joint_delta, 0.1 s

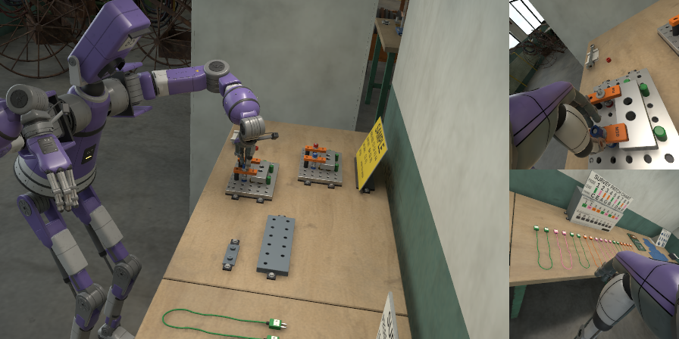R joints 137 93 -70 124 -97 102 -132, 375 -406 319, 0 0 -100, 92 -38 0, 96, tips 15 -12 123, 21 106 124, 4 106 125, -13 107 122. L joints 130 47 -118 90 94 -109 171, 467 340 92, 0 0 -100, 67 -74 0, 25, tips 15 -27 124, 23 -67 125, 6 -67 125, -10 -40 66. Torso joints 425. Base. Camera 1193 -1091 954, -38 79 -48, 88 47 7

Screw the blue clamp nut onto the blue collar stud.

Rt500500500 L500501501503499500500494t500496500i501504500m500505500r500500500 B500500500
